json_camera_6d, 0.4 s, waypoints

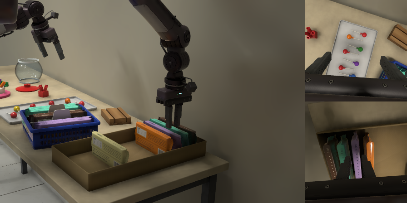R 66 71 1350, -4 96 29, -80 14 -59, 24. L -422 -196 1747, 25 83 49, 74 16 -65, 110. Base. Camera 564, 4 -96 -28
{"right": {"position": [0.066, 0.071, 1.350], "rotation": [0.602, 0.251, -0.758, -0.797, 0.142, -0.586], "gripper": 0.024}, "left": {"position": [-0.422, -0.196, 1.747], "rotation": [0.617, -0.533, 0.579, 0.745, 0.157, -0.649], "gripper": 0.110}, "base": [0.000, 0.000, 0.000]}

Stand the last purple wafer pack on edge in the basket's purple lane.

{"right": {"position": [0.064, 0.100, 1.357], "rotation": [0.609, 0.250, -0.753, -0.792, 0.141, -0.594], "gripper": 0.015}, "left": {"position": [-0.421, -0.196, 1.747], "rotation": [0.617, -0.533, 0.579, 0.745, 0.157, -0.649], "gripper": 0.110}, "base": [0.000, 0.000, 0.000]}
